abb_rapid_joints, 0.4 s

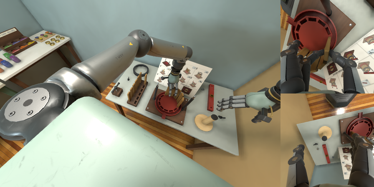R joints 131 44 -132 112 -69 22 62, 497 -275 370, -1 0 -100, 0 100 0, 126, tips 0 -75 145, 23 74 147, 0 74 147, -23 74 147. L joints 90 5 -119 54 -66 22 1, 625 67 175, -8 -6 -100, 79 61 -10, 5, tips 0 12 144, 23 -78 145, 0 -11 146, -23 -78 145. Torso joints 846. Base. Camera 114 35 798, 45 28 -85, 52 -85 0
T_ROB_R: MoveAbsJ [130.8,44.0,-131.9,112.2,-68.8,22.1,61.5], vmax, fine, tool0;
T_ROB_R: g_MoveTo 126.1;
T_ROB_R: Set_thumb [0.0,-75.3,145.1];
T_ROB_R: Set_index [23.0,73.7,146.7];
T_ROB_R: Set_middle [0.0,73.7,146.7];
T_ROB_R: Set_ring [-23.0,73.7,146.7];
T_ROB_L: MoveAbsJ [89.9,4.6,-118.8,54.4,-65.8,21.6,0.9], vmax, fine, tool0;
T_ROB_L: g_MoveTo 5.3;
T_ROB_L: Set_thumb [0.0,11.6,143.9];
T_ROB_L: Set_index [23.0,-78.2,145.0];
T_ROB_L: Set_middle [0.0,-11.3,145.8];
T_ROB_L: Set_ring [-23.0,-78.0,144.6];
Set_torso [845.9];
Set_base [0.0,0.0,0.0];

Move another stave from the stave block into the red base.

T_ROB_R: MoveAbsJ [130.9,44.0,-131.9,112.3,-68.9,22.1,61.6], vmax, fine, tool0;
T_ROB_R: Set_index [23.0,73.6,146.8];
T_ROB_R: Set_middle [0.0,73.6,146.8];
T_ROB_R: Set_ring [-23.0,73.6,146.8];
T_ROB_L: MoveAbsJ [89.9,4.7,-118.7,54.6,-65.8,21.5,1.0], vmax, fine, tool0;
T_ROB_L: g_MoveTo 8.7;
T_ROB_L: Set_thumb [0.0,13.6,144.4];
T_ROB_L: Set_middle [0.0,-13.1,146.0];
T_ROB_L: Set_ring [-23.0,-78.1,144.5];
